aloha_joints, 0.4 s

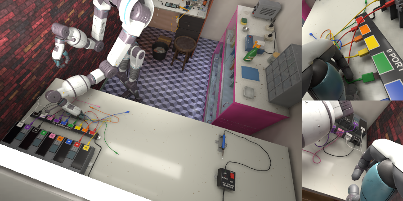R joints 25 5 -17 128 11 -107 5, 548 -53 200, 0 -1 -100, 94 34 0, 2, tips 24 42 133, 27 75 135, 9 54 93. L joints 42 -6 5 67 -45 -115 114, 713 299 -1, 9 7 -99, 59 -80 0, 3, tips 24 -41 133, 27 -76 135, 8 -54 93. Torso joints 568. Base. Camera 647 985 1102, -37 -34 -86, -73 68 5
[0.728, -0.106, 0.089, 1.178, -0.794, -2.007, 1.986, 0.03, 0.024, -0.041, 0.133, 0.027, -0.076, 0.135, 0.008, -0.054, 0.093, 0.440, 0.085, -0.301, 2.240, 0.192, -1.866, 0.091, 0.02, 0.024, 0.042, 0.133, 0.027, 0.075, 0.135, 0.009, 0.054, 0.093, 0.568, 0.000, 0.000, 0.000]

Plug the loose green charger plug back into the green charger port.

[0.668, -0.171, 0.135, 1.278, -0.887, -2.007, 1.933, 0.03, 0.024, -0.042, 0.133, 0.027, -0.076, 0.135, 0.008, -0.055, 0.093, 0.438, 0.085, -0.302, 2.238, 0.192, -1.865, 0.091, 0.01, 0.024, 0.041, 0.133, 0.027, 0.074, 0.135, 0.008, 0.054, 0.093, 0.569, 0.000, 0.000, 0.000]
